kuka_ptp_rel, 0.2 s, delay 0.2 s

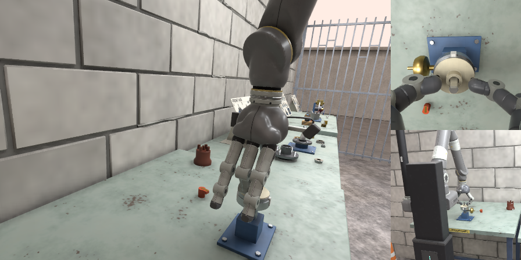R joints 2 22 -7 140 3 22 -107, 398 -51 125, 0 0 -100, 9 100 0, 36, tips 0 -32 159, 30 110 169, 0 28 161, -30 109 170. Torso joints 880. Base. Camera 297 406 345, 47 -85 -23, -87 -49 6

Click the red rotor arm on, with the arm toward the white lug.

PTP_REL {A1 -0.72, A2 -3.06, A3 -1.05, A4 -0.28, A5 -2.34, A6 3.88, A7 0.00}
GRIP(38.2)
SET_index({index_x 0.0, index_y 0.8, index_z -1.0})
SET_ring({ring_x 0.0, ring_y 5.2, ring_z -4.3})
